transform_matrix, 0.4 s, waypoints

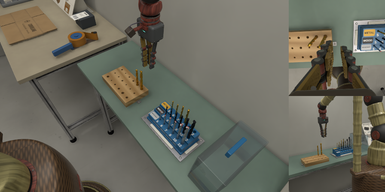R 606 246 1089, 0 -1 -100, 23 -97 1, 15. Camera 360 -275 1576, 25 59 -77, 92 -40 -1
matrix: 0.973 0.231 0.001 0.606 0.231 -0.973 -0.008 0.246 -0.001 0.008 -1.000 1.089; gripper: 0.015

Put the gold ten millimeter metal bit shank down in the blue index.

matrix: 0.973 0.231 -0.002 0.584 0.231 -0.973 0.002 0.319 -0.002 -0.002 -1.000 1.056
